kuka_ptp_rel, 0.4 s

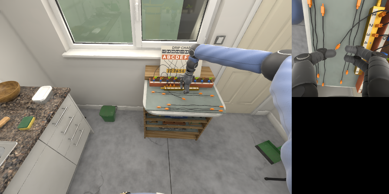R joints 84 33 -102 68 -73 1 123, 926 -312 963, 2 1 -100, 100 4 2, 21, tips 0 -23 158, 15 21 160, -15 21 160. Torso joints 896. Base. Camera 139 -5 1711, 68 2 -73, 2 -100 0

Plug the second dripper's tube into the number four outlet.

PTP_REL {A1 -2.76, A2 1.12, A3 4.15, A4 -1.02, A5 -1.38, A6 -2.65, A7 24.42}
GRIP(21.5)
SET_torso({t1 1.5})
